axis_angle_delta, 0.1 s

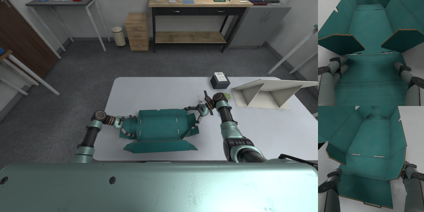R 459 -214 50, -23 73 -65, 97 25 -5, 126, tips 0 -75 146, 12 75 146, -12 74 146. L 408 179 21, 2 -75 -66, -100 2 -6, 106, tips 0 62 145, 12 -60 147, -12 -61 146. Base. Head 0 57. Camera 121 -1 741, 54 0 -84, 0 -100 0

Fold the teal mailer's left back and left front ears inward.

right position: -2.6 0.6 -0.1; rotation: -0.13 -0.39 0.91 7.7; index: 0.0 -0.1 0.0; middle: 0.0 0.0 0.0
left position: -0.1 0.1 -0.7; rotation: 0.53 -0.85 0.00 0.9; gripper: 9.1; thumb: 0.0 -0.5 0.1; index: 0.0 0.0 0.0; middle: 0.0 0.4 0.1
base: 0.0 0.0 0.0
